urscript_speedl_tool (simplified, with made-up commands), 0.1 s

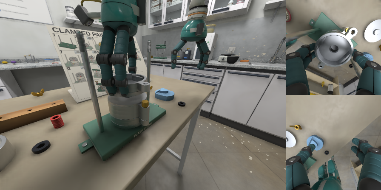R 184 48 408, 0 100 0, 100 0 1, 95, tips 0 -57 145, 12 56 147, -12 56 147. L -37 56 209, 0 100 1, 16 -1 99, 86, tips 0 54 146, 12 -49 147, -12 -49 147. Base. Head -32 24. Camera 175, 0 41 91, 100 0 0

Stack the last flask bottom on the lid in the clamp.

right: speedl(in_tool([0.000, 0.000, 0.000, 0.00, 0.00, 0.00]), a=5)
right: rq_move(61)
right: set_thumb([0.000, 0.000, 0.000])
right: set_index([0.000, 0.000, 0.000])
right: set_middle([0.000, 0.000, 0.000])
left: speedl(in_tool([-0.005, 0.007, 0.020, 0.00, 0.00, 0.00]), a=5)
left: rq_move(113)
left: set_thumb([0.000, 0.000, 0.000])
left: set_index([0.000, 0.000, 0.000])
left: set_middle([0.000, 0.000, 0.000])
set_base([0.000, 0.000, 0.00])
set_head([0.00, 0.00])
